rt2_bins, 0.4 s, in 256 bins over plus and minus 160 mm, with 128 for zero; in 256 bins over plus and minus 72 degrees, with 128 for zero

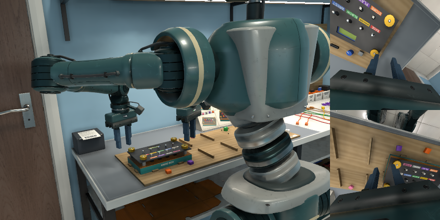R 354 -8 95, 0 0 -100, -44 90 0, 35. L 426 236 100, 0 1 -100, -31 95 1, 35. Base. Camera -488 539 448, 86 -45 -24, -48 -88 -6

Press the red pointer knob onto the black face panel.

0 156 47 124 128 128 137 175 103 203 138 128 128 128 175 128 128 128
